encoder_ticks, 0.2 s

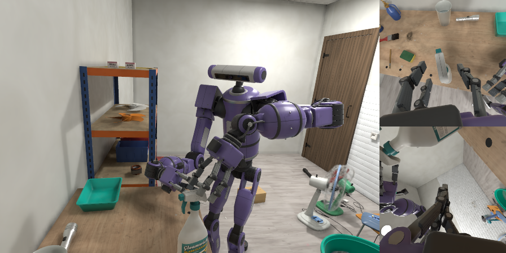R joints 42 -4 14 81 -101 97 -125, 538 94 1028, -8 99 -8, -65 -11 -75, 0. L joints 97 78 -78 99 85 -48 24, 692 208 1158, 56 -26 -79, -41 -91 1, 76. Torso joints 516. Camera 1228 557 1529, -77 -58 -26, -61 79 5
2529,2007,2208,2969,899,3150,631,0,3148,2938,1155,3176,3020,1499,2317,76,516

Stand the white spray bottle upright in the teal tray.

2529,2007,2208,2968,900,3151,630,0,3137,2914,1151,3154,3001,1511,2321,56,516
